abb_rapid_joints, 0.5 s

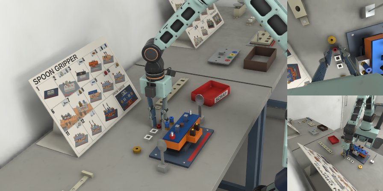R joints 11 36 12 102 -10 43 -74, 528 -19 23, 0 0 -100, -98 19 0, 30. Torso joints 293. Base. Camera 122 1139 814, 32 -82 -48, -94 -32 -8
MoveAbsJ [11.4,36.5,11.9,101.8,-10.2,43.0,-73.6], vmax, fine, tool0;
g_MoveTo 29.9;
Set_torso [293.0];
Set_base [0.0,0.0,0.0];

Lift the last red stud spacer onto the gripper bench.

MoveAbsJ [11.8,31.5,13.1,101.2,-9.0,48.6,-73.9], vmax, fine, tool0;
Set_base [-0.1,0.1,0.0];
